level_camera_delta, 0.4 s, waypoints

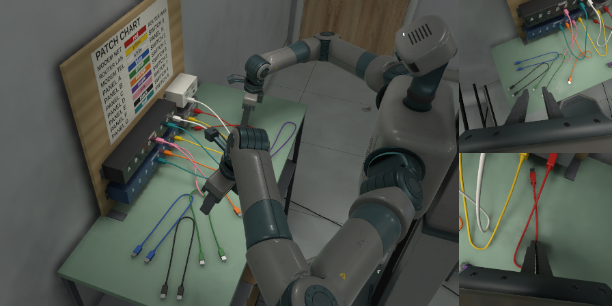R 77 1027 1301, -14 99 2, 14 0 99, 4. L -29 795 692, -30 93 22, 58 -1 82, 36. Base. Camera 1054, 1 67 74, 100 -2 0

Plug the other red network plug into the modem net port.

R536449518499561498496 L500500500 B500500500
